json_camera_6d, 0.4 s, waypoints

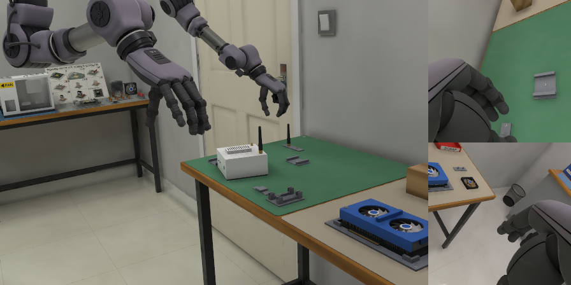R -69 -35 803, 7 96 26, 85 8 -53, 96, tips 15 -12 123, 26 105 124, 5 106 125, -16 106 122, -40 102 103. L 207 -105 1579, 6 96 27, -87 -8 48, 27, tips 15 -26 124, 22 -68 125, 5 -68 125, -11 -40 66, -27 -38 59. Base. Camera 475, -7 -96 -26
{"right": {"position": [-0.069, -0.035, 0.803], "rotation": [0.528, -0.258, 0.809, 0.846, 0.083, -0.526], "gripper": 0.096, "thumb": [0.015, -0.012, 0.123], "index": [0.026, 0.105, 0.124], "middle": [0.005, 0.106, 0.125], "ring": [-0.016, 0.106, 0.122], "little": [-0.040, 0.102, 0.103]}, "left": {"position": [0.207, -0.105, 1.579], "rotation": [-0.485, 0.259, -0.835, -0.873, -0.081, 0.482], "gripper": 0.027, "thumb": [0.015, -0.026, 0.124], "index": [0.022, -0.068, 0.125], "middle": [0.005, -0.068, 0.125], "ring": [-0.011, -0.040, 0.066], "little": [-0.027, -0.038, 0.059]}, "base": [0.000, 0.000, 0.000]}

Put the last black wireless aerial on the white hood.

{"right": {"position": [-0.069, -0.035, 0.804], "rotation": [0.528, -0.258, 0.809, 0.846, 0.083, -0.526], "gripper": 0.096, "thumb": [0.015, -0.012, 0.123], "index": [0.026, 0.105, 0.124], "middle": [0.005, 0.106, 0.125], "ring": [-0.016, 0.106, 0.122], "little": [-0.040, 0.102, 0.103]}, "left": {"position": [0.234, -0.103, 1.607], "rotation": [0.051, 0.263, -0.964, -0.996, 0.079, -0.031], "gripper": 0.027, "thumb": [0.016, -0.026, 0.124], "index": [0.022, -0.068, 0.125], "middle": [0.005, -0.068, 0.125], "ring": [-0.012, -0.040, 0.066], "little": [-0.027, -0.038, 0.059]}, "base": [0.000, 0.000, 0.000]}
